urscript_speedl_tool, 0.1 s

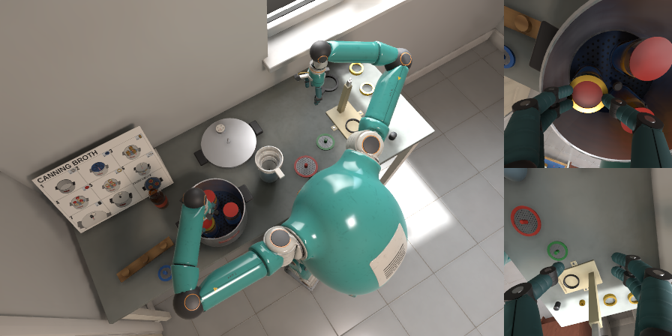R 177 1209 846, 0 100 0, -22 0 98, 69, tips 0 -44 145, 12 43 147, -12 43 147. L -240 1297 357, -2 100 -3, 56 4 83, 41, tips 0 29 144, 12 -30 145, -12 -29 145. Base. Camera 1424, -5 92 40, 100 5 0

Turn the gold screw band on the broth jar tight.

speedl(in_tool([0.000, 0.000, 0.000, 0.00, 0.00, 0.00]), a=5) # right
rq_move(114) # right
set_thumb([0.000, 0.000, 0.000]) # right
set_index([0.000, 0.000, 0.000]) # right
set_middle([0.000, 0.000, 0.000]) # right
speedl(in_tool([-0.006, 0.004, 0.003, 0.00, 0.10, 2.10]), a=5) # left
rq_move(205) # left
set_thumb([0.000, 0.000, 0.000]) # left
set_index([0.000, 0.000, 0.000]) # left
set_middle([0.000, 0.000, 0.000]) # left
set_base([0.000, 0.000, 0.00])
